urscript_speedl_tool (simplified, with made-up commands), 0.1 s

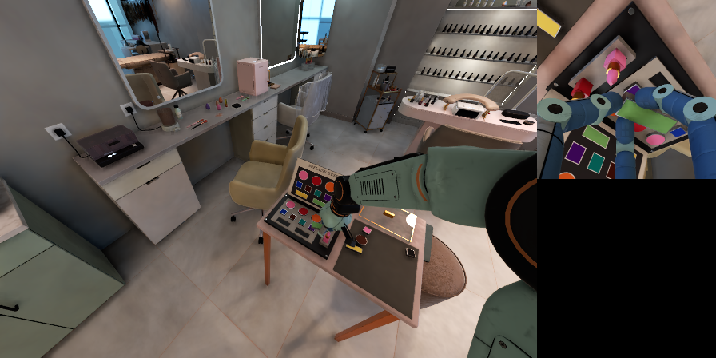R 209 570 347, 0 98 18, -96 -5 29, 17, tips 0 -13 144, 16 8 145, -16 8 145. Base. Camera 689, 0 69 73, 100 0 0

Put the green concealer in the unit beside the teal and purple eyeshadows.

speedl(in_tool([-0.007, 0.159, 0.136, 0.11, 0.45, 0.79]), a=5)
rq_move(252)
set_thumb([0.000, 0.000, 0.000])
set_index([0.000, 0.000, 0.000])
set_middle([-0.009, 0.004, 0.001])
set_base([0.000, 0.000, 0.00])
